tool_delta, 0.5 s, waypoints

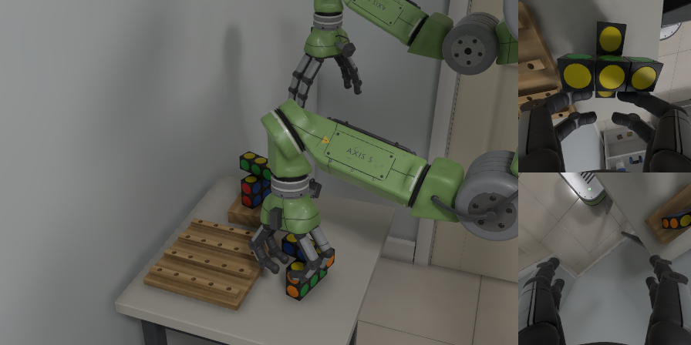R 132 552 1239, 0 100 0, -88 0 -48, 126, tips 18 -74 147, 18 74 147, -18 74 147, -18 -74 147. L 37 678 794, 0 99 -14, 82 -8 -57, 31, tips 18 23 130, 18 -24 131, -18 -18 129, -18 18 129. Base. Camera 1518, -1 52 86, 100 2 0

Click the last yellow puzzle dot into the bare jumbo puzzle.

R500500500 L499500495509503500501t500501500i500500500m500497501r500503501 B500500500
